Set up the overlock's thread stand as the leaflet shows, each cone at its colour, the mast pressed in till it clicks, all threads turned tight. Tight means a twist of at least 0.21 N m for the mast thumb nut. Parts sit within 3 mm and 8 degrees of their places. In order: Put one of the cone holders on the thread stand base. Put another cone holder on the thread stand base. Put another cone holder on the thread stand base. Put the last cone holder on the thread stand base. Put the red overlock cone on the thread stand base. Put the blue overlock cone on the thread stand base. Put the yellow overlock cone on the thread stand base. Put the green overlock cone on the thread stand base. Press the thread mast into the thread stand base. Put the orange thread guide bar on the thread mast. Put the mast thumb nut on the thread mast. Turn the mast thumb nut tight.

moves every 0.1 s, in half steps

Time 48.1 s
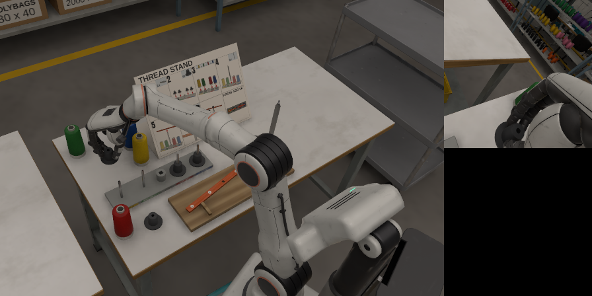C548 R428749467499600500407499537021t521541677i534583679m509583678r486561579l469559572e534664391

R534428449500520498500
R562446463498520500500
R584468479498520500500
R592486492498518498500
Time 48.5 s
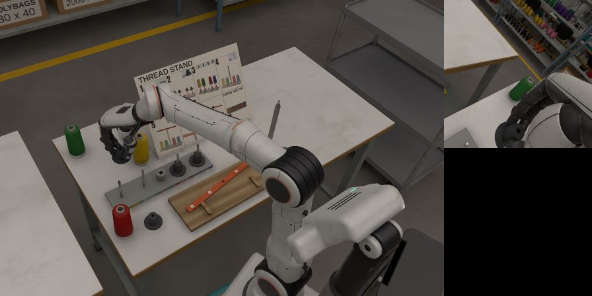C548 R442739460498600500414498551021t521541677i534584679m509583678r486561579l469559572e547659378

R587496498499514496500
R569500501499510496500
R549502502497508496500
R527502502
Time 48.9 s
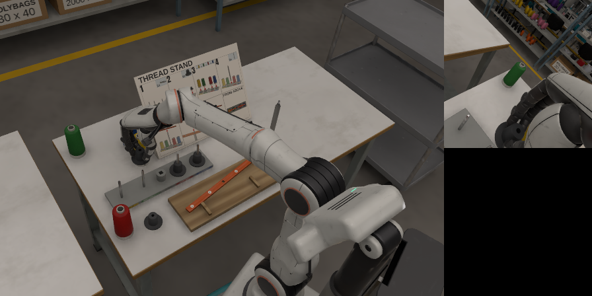C548 R456739460499600500418499558021t521541677i534584679m509583678r486561579l469559572e556657370

R508500501500500498500
hold
hold
R504514487
